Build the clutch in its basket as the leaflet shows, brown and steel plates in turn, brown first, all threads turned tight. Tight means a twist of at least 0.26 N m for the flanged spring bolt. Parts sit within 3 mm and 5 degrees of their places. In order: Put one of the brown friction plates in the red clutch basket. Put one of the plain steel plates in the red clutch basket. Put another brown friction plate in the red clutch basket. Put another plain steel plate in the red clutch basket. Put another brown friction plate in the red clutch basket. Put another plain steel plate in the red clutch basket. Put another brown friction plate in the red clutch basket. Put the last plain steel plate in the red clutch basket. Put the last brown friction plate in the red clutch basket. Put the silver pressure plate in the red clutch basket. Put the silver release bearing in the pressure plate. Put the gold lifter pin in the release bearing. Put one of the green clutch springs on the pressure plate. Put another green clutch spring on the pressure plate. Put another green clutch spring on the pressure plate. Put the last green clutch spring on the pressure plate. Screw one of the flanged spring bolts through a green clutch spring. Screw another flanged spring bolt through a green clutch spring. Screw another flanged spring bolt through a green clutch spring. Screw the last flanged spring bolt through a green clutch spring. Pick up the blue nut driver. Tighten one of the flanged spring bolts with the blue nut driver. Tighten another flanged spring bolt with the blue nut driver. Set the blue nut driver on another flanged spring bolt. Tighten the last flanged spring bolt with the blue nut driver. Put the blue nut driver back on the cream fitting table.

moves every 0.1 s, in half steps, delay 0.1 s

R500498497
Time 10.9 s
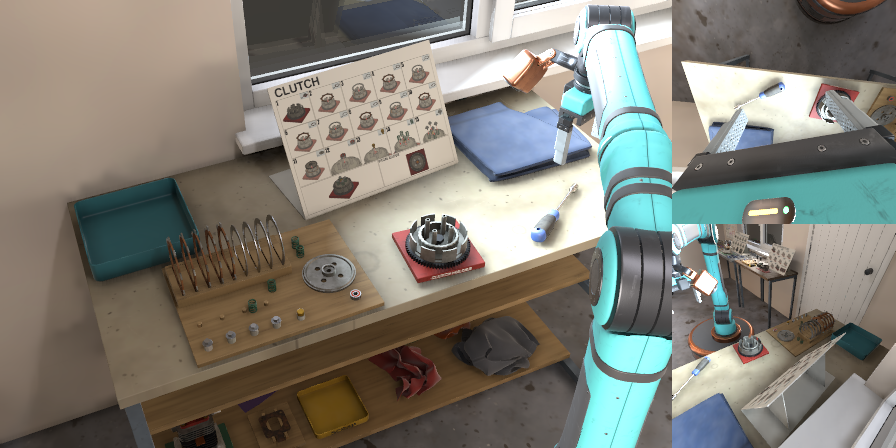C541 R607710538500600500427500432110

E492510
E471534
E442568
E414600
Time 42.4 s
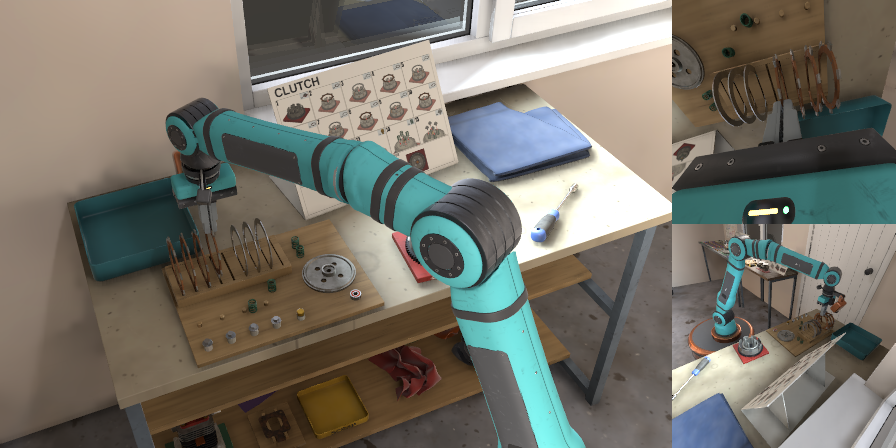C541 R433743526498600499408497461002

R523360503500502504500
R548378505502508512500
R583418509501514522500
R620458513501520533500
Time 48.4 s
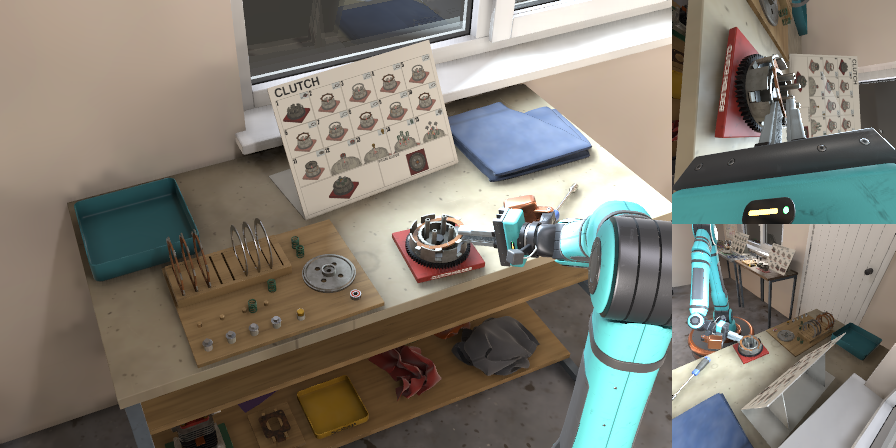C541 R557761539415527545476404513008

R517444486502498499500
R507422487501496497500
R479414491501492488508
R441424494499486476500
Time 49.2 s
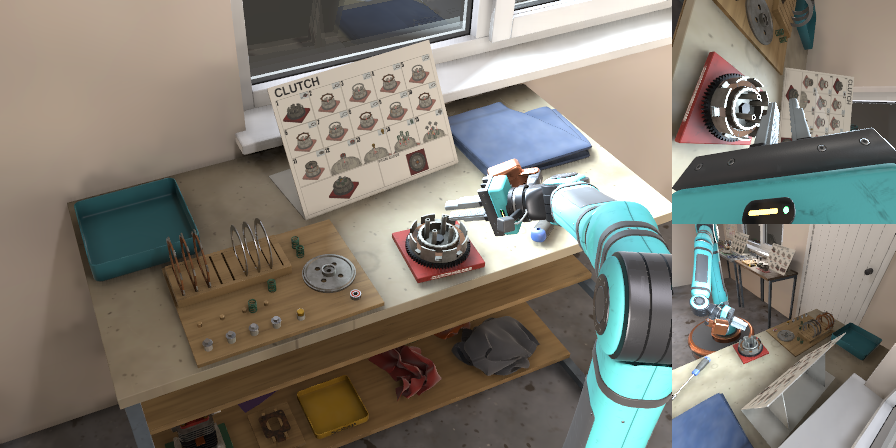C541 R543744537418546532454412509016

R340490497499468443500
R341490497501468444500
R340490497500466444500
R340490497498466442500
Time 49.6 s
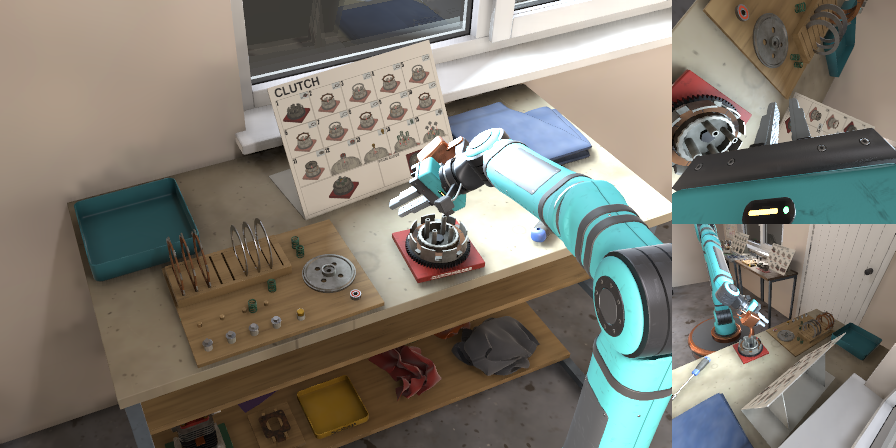C541 R520742537430569519430429500016

R338490498499466442500
R338490497499466442500
R337490496500466443500
R338492497498466443500
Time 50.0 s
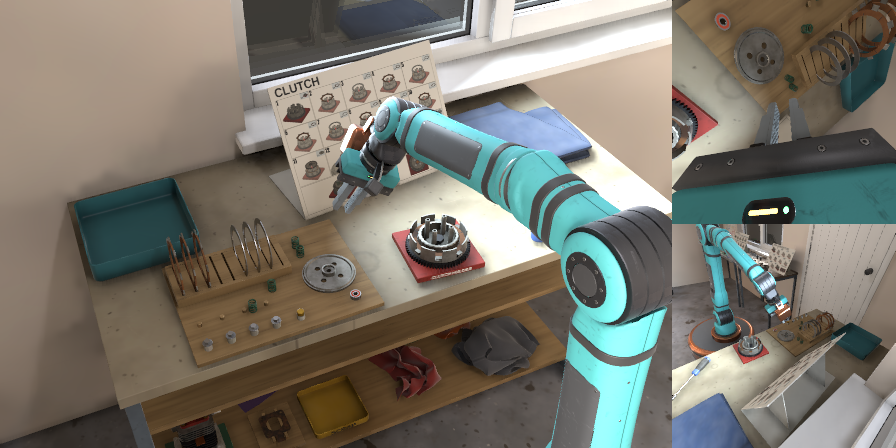C541 R493741537455589507411456484016

R343494498498468444500
R362504498499472450500
R387512498498478460500
R427520497499484474500
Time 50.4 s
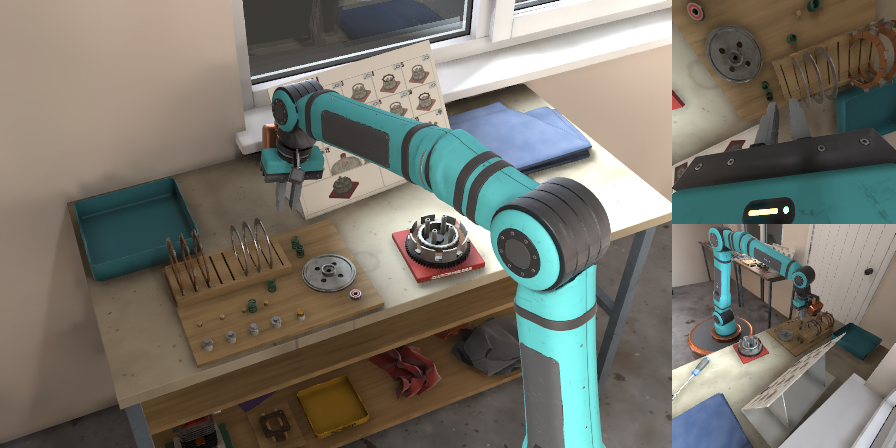C541 R466741537486599500407487467016

R460522497
R486514498500496496500
R496506498
hold
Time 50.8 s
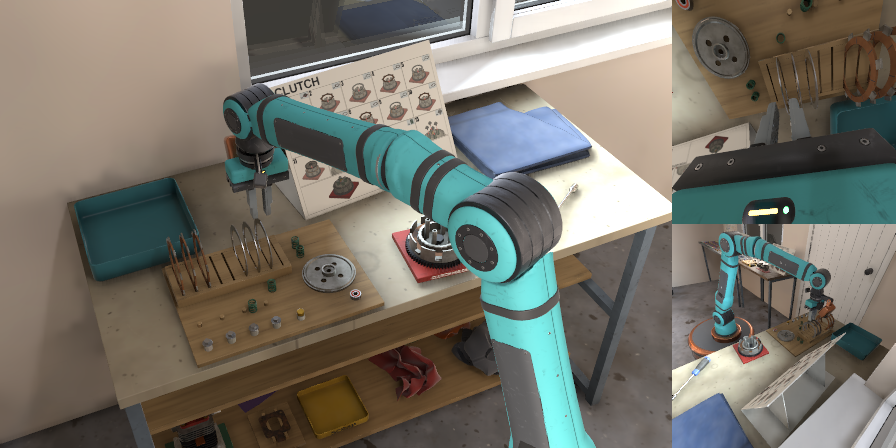C541 R457744536498600499408498460016

hold
hold
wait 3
R504498500
hold
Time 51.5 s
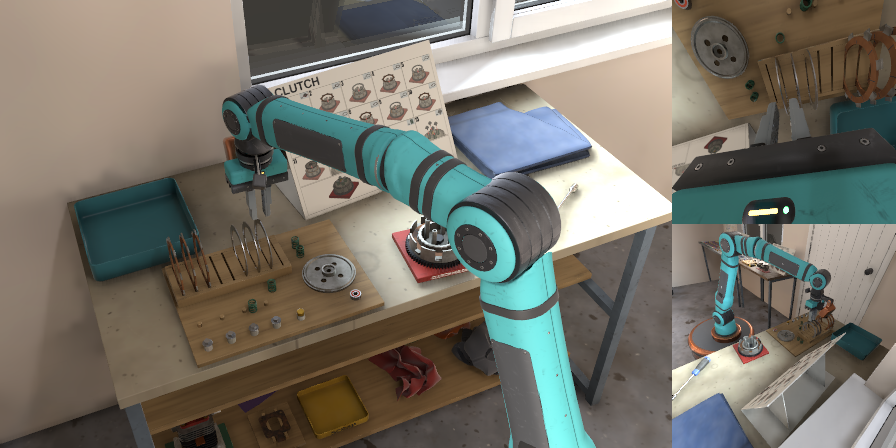C541 R456745537498600499408498460016

hold
hold
R501504498
R501512498
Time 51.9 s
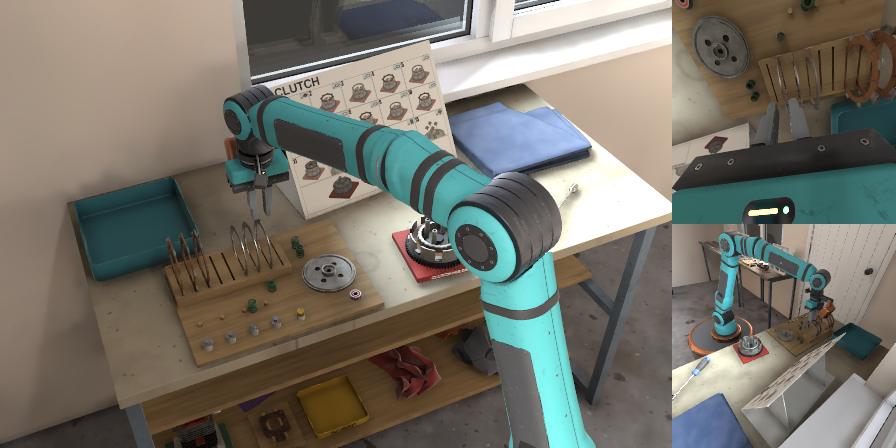C541 R457745537498600499408498460016

R501526498
R500534500
R500532500
R500524500
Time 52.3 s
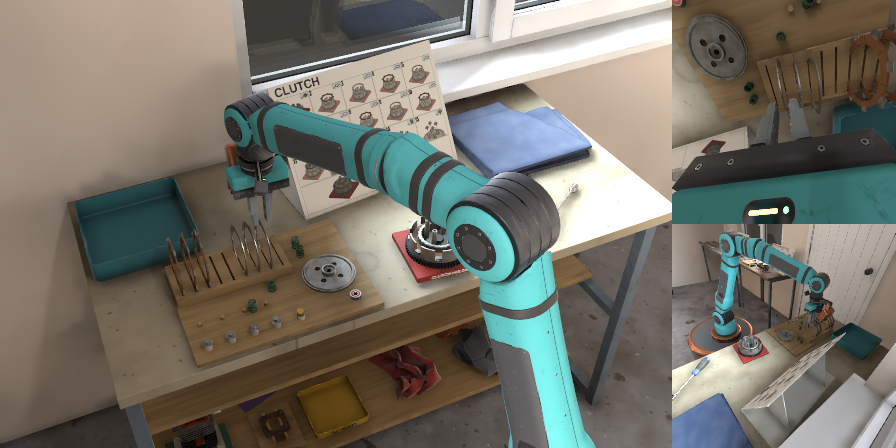C541 R457749537498600499408498460016

R501514498
hold
hold
hold
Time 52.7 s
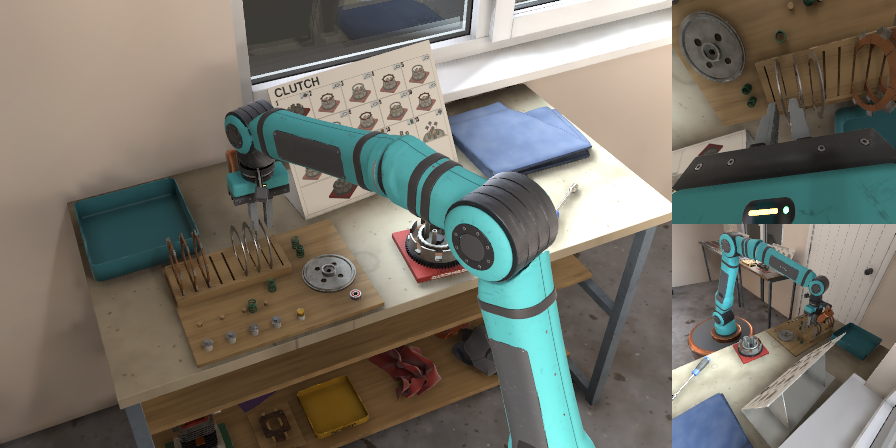C541 R456752537498600499408498460016

R501496498500500500484
hold
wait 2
R503496499
R503488499
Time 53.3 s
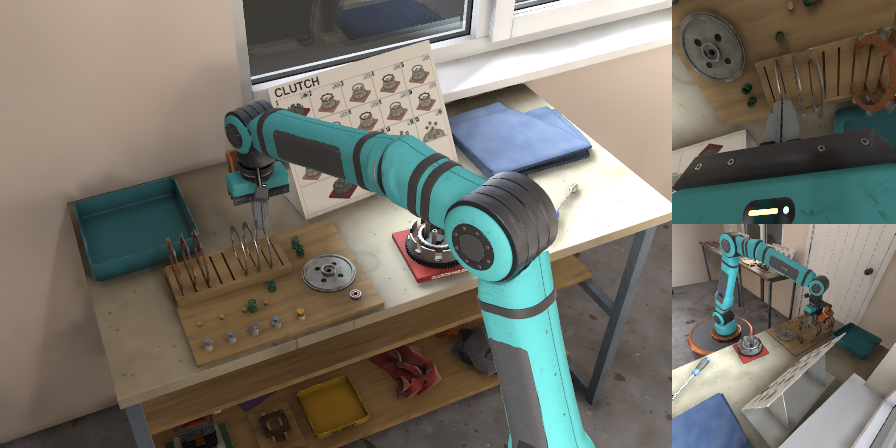C541 R456752537498600499408498460000

R504476500
R511454500500502504500
R526436500501506509500
R560436502501512522500
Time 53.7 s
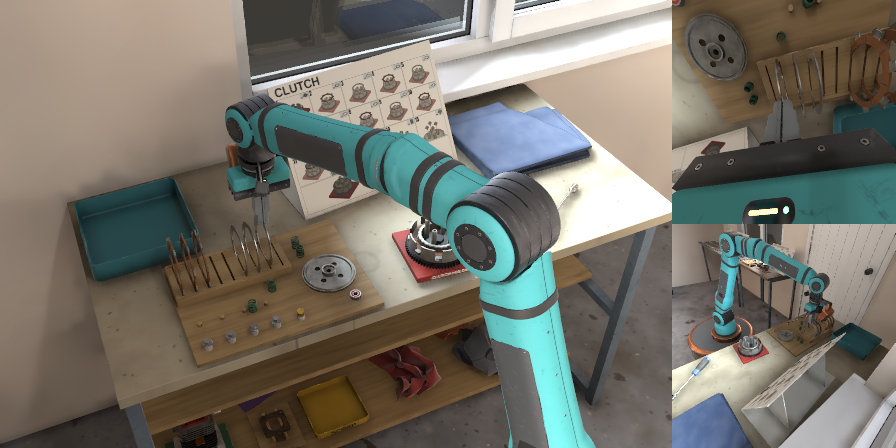C541 R457748537497600499408497461000

R596446503501518533500
R629470506501526546500
R648486508501530554500
R660500507502534558500
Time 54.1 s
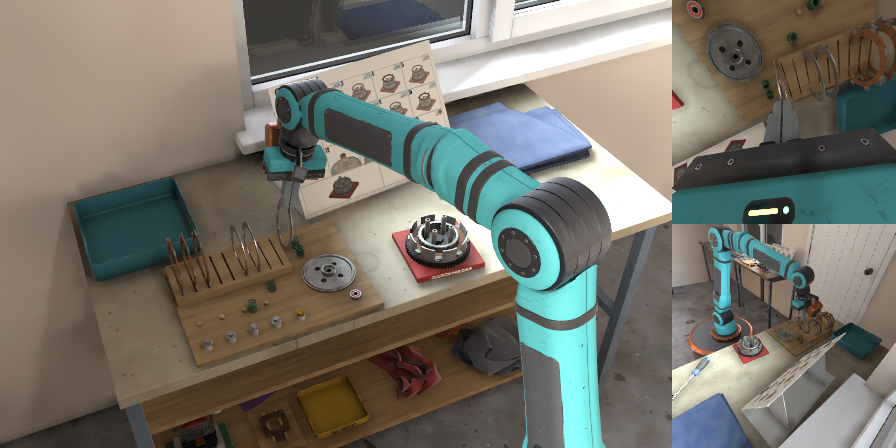C541 R473740538477597501407478471000

R665504506504536559500
R666506503504536561500
R665508502505536560500
R663512503503536559500
